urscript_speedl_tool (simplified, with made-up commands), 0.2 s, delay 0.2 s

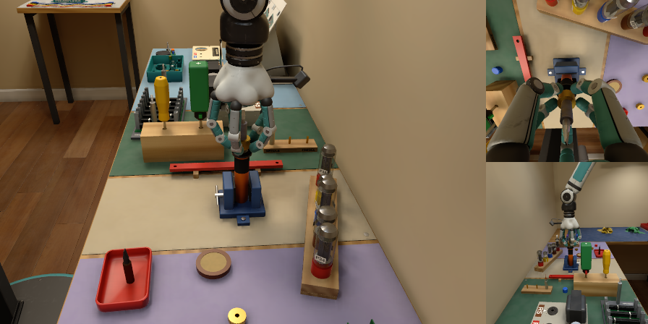R 5 355 626, 0 100 0, -77 0 -64, 32, tips 0 -24 146, 23 -8 146, 14 19 146, -14 19 146, -23 -7 146. Base. Camera 506, 1 54 84, 100 -2 0

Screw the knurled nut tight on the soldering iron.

speedl(in_tool([0.000, 0.000, 0.000, -0.01, 0.01, -2.02]), a=5)
rq_move(199)
set_thumb([0.000, 0.000, 0.000])
set_index([0.000, 0.000, 0.000])
set_middle([0.000, 0.000, 0.000])
set_ring([-0.005, 0.004, 0.002])
set_little([-0.005, -0.005, 0.003])
set_base([0.000, 0.000, 0.00])
